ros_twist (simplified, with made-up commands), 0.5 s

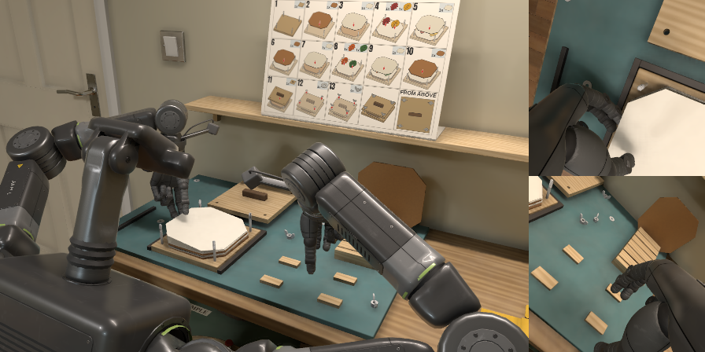R 433 -235 126, 0 0 -100, 99 17 0, 62, tips 15 8 125, 24 86 126, 6 86 126, -10 40 66, -21 39 59. L 527 145 74, -38 -48 -79, -36 -71 61, 34, tips 15 -23 124, 24 -71 125, 7 -71 125, -10 -41 63, -21 -39 57. Base. Camera -238 -512 578, 80 46 -39, 49 -87 -1

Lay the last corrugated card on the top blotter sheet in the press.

right_twist: {linear: {x: 0.000, y: 0.000, z: 0.000}, angular: {x: 0.00, y: 0.00, z: 0.00}}
right_gripper: {position: 0.063}
right_thumb: {thumb_x: 0.000, thumb_y: 0.000, thumb_z: 0.000}
right_index: {index_x: 0.000, index_y: 0.000, index_z: 0.000}
right_middle: {middle_x: 0.000, middle_y: 0.000, middle_z: 0.000}
right_ring: {ring_x: 0.000, ring_y: 0.000, ring_z: 0.000}
right_little: {little_x: 0.000, little_y: 0.000, little_z: 0.000}
left_twist: {linear: {x: -0.001, y: 0.040, z: 0.022}, angular: {x: 0.09, y: -0.05, z: 0.00}}
left_gripper: {position: 0.036}
left_thumb: {thumb_x: 0.000, thumb_y: 0.000, thumb_z: 0.000}
left_index: {index_x: 0.000, index_y: 0.000, index_z: 0.000}
left_middle: {middle_x: 0.000, middle_y: 0.000, middle_z: 0.000}
left_ring: {ring_x: 0.000, ring_y: 0.000, ring_z: 0.002}
left_little: {little_x: -0.001, little_y: 0.000, little_z: 0.002}
cmd_vel: {linear: {x: 0.000, y: 0.000}, angular: {z: 0.000}}
